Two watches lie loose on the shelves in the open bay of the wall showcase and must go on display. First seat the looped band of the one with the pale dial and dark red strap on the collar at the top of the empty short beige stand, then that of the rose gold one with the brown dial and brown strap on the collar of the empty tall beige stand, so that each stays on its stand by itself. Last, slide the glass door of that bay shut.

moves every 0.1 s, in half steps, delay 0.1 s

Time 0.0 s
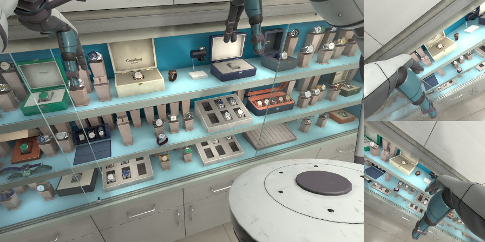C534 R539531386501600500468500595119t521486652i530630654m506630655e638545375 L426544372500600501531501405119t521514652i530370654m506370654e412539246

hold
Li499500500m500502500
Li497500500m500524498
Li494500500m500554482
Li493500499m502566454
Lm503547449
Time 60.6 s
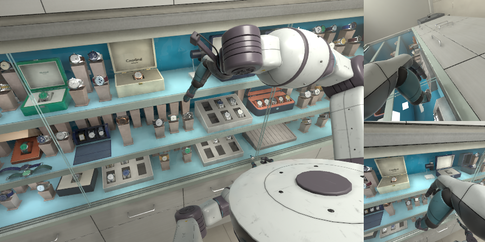C534 R504569393448582522526491596053t521508654i521608655m508555593e628563392 L613728455470526592405500469045t521475653i530410654m505408655e501702348

L524490429e501520482
L520492442
L515494459
L509496480
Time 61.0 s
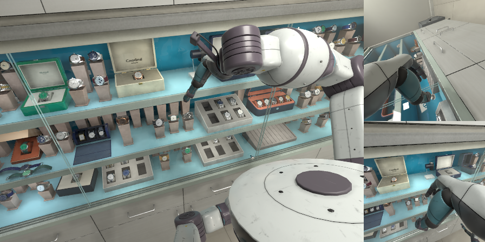C534 R504569393448582522526491596053t521508654i521608655m508555593e628563392 L617726442470526592405500469045t521475653i530410654m505409655e501705345

L503500493
hold
hold
hold
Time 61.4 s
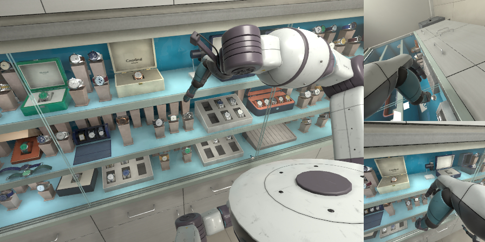C534 R504569393448582522526491596053t521508654i521608655m508555593e628563392 L618726440470526592405500469045t521475653i530410654m505409655e501705344

hold
hold
hold
hold
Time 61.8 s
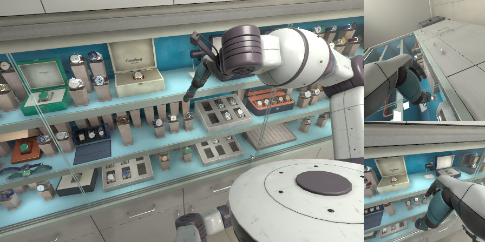C534 R504569393448582522526491596053t521508654i521608655m508555593e628563392 L618726440470526592405500469045t521475653i530410654m505409655e501705344

hold
hold
hold
hold
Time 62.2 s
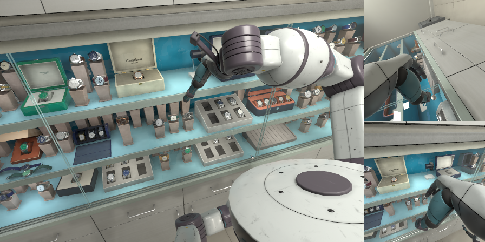C534 R504569393448582522526491596053t521508654i521608655m508555593e628563392 L618726440470526592405500469045t521475653i530410654m505409655e501705344

done
